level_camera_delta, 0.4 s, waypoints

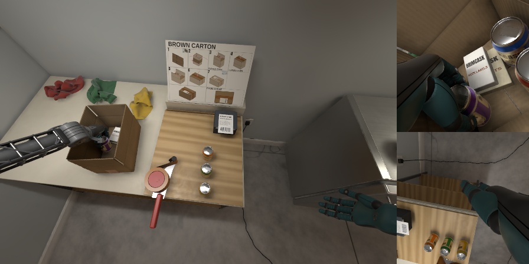R 360 469 64, -77 31 56, 30 95 -12, 30, tips 56 103 75, 27 143 97, 5 153 102, -18 145 97. L -475 720 330, -16 97 -18, 6 -17 -98, 46, tips 15 -15 125, 24 -75 126, 6 -76 126, -10 -43 56. Base. Head 10 62. Camera 1597, 0 88 47, 100 0 0

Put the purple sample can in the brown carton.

R500500500500500500499t501500500i500500500m500500500r500501500 L499503503500500500487t500502500i500500500m500500500r500501500 B500500500
